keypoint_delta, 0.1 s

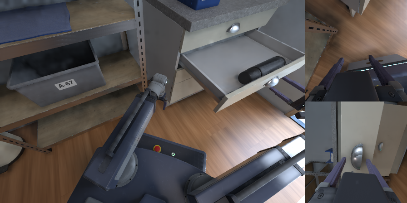R 625 450 411, -46 0 89, 0 100 0, 64. L 35 688 436, 0 100 0, 91 0 -42, 80. Camera 1029, 0 83 56, 100 0 0

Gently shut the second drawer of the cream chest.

R493500513501500501501500501 L500500500
